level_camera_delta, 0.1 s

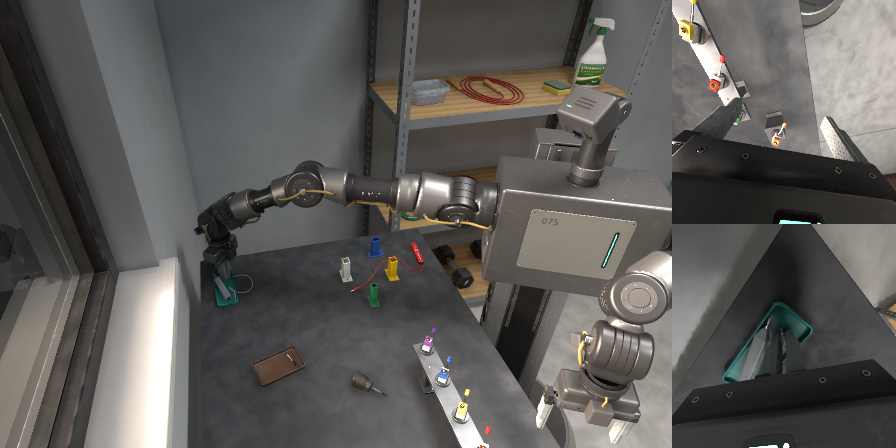R -346 957 1075, 0 100 0, 37 0 93, 7. L 419 767 456, 0 100 0, 97 0 -24, 110. Base. Camera 975, 0 58 81, 100 1 0

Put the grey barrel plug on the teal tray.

R501501500500500500515 L500500500 B500500500
